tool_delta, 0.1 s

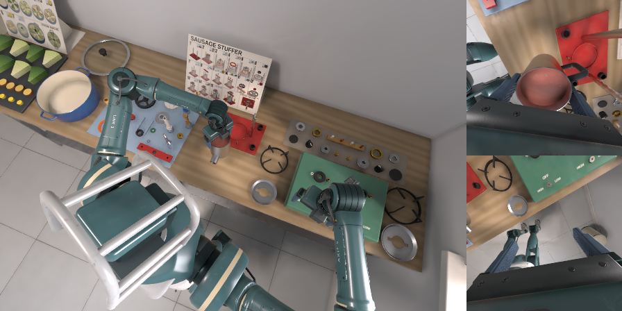R 248 696 91, 0 100 0, 80 0 -60, 110. L -45 864 404, -1 100 -1, 79 1 61, 92. Base. Camera 1081, 2 93 36, 100 -2 0

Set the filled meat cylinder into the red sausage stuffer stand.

R499500500500500500500 L484516465498500500490 B500500500
